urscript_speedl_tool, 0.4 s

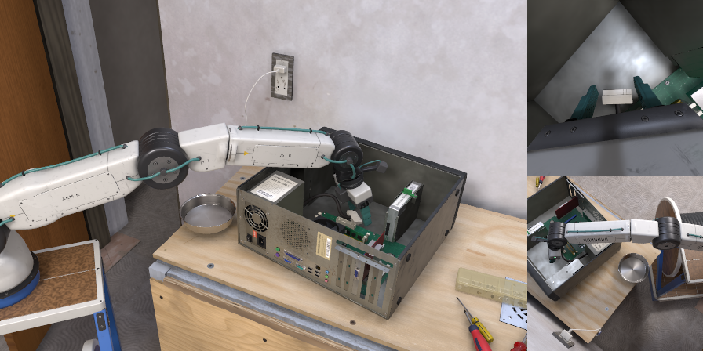R 265 826 1094, 30 94 12, 38 0 -93, 64. Camera 1725, 0 54 84, 100 0 0

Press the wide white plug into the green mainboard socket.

speedl(in_tool([-0.008, 0.000, -0.028, 0.01, 0.36, 0.00]), a=5)
rq_move(107)
